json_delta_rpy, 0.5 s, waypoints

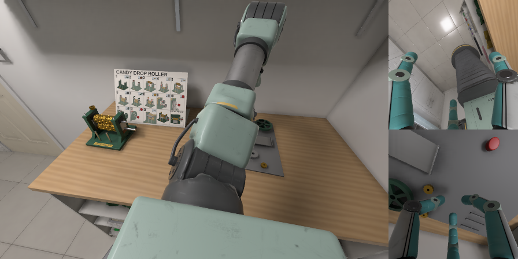R -92 -728 79, -1 0 -100, 99 -13 -1, 38, tips 0 -27 146, 23 14 146, -24 13 146. L 450 10 433, 0 0 -100, 0 -100 0, 142, tips 0 82 147, 71 -41 147, -71 -41 147. Base. Head -80 42. Camera 34 -87 581, 13 -73 -67, -98 -18 0

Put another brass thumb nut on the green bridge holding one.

{"right": {"position": {"x": 0.0, "y": 0.2, "z": 0.2}, "rotation": {"roll": 0.0, "pitch": 0.1, "yaw": 0.0}, "thumb": {"thumb_x": 0.0, "thumb_y": 0.8, "thumb_z": 0.1}, "index": {"index_x": -0.4, "index_y": -0.4, "index_z": 0.1}, "middle": {"middle_x": 0.6, "middle_y": 0.1, "middle_z": 0.1}}, "left": {"position": {"x": -0.3, "y": 0.0, "z": 0.1}, "rotation": {"roll": 0.0, "pitch": 0.1, "yaw": 0.0}}, "base": {"forward": -66.0, "left": -11.4, "turn_left": 0.1}, "head": {"pan": 0.1, "tilt": 0.0}}
